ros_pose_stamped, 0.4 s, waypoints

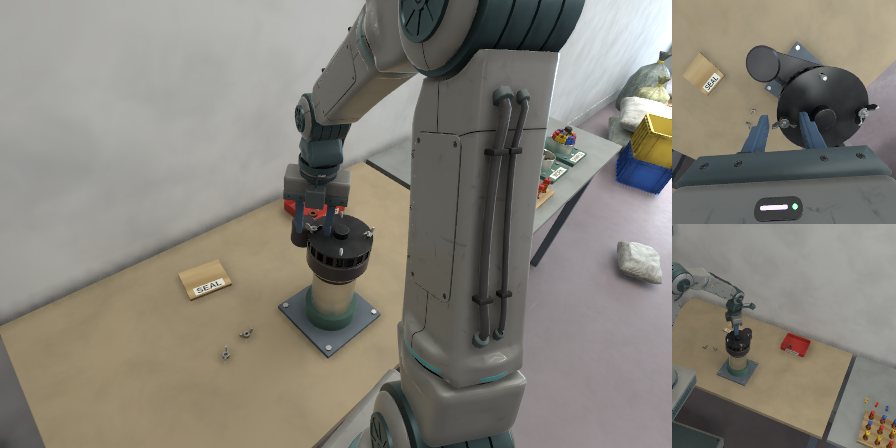R 428 -215 1038, 0 0 -100, -79 -61 0, 42. Base. Camera 64 210 1529, 45 -61 -65, -75 -66 10
pose: {position: {x: 0.4281, y: -0.2145, z: 1.0379}, orientation: {x: -0.897, y: 0.441, z: 0.000, w: 0.001}}
gripper: {position: 0.0417}
base: {forward: 0.0000, left: 0.0000, turn_left: 0.000}

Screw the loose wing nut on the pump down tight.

pose: {position: {x: 0.4327, y: -0.1809, z: 1.0488}, orientation: {x: -0.897, y: 0.441, z: 0.000, w: 0.001}}
base: {forward: -0.0001, left: 0.0000, turn_left: 0.000}
